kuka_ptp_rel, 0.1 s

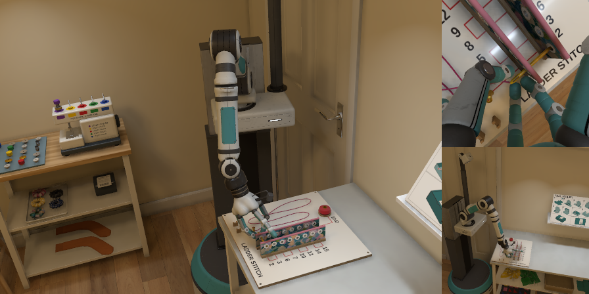R joints 11 43 117 78 21 -4, 573 -14 47, 31 29 -91, 18 -95 -24, 15, tips 0 -16 147, 112 -36 129, 9 12 147, -9 12 147, -110 -35 132. Torso joints 738. Base. Camera 1838 -166 1095, -88 4 -48, 9 99 -9

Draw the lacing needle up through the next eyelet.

PTP_REL {A1 0.29, A2 -0.42, A3 1.04, A4 1.41, A5 -0.02, A6 -1.79}
GRIP(15.0)
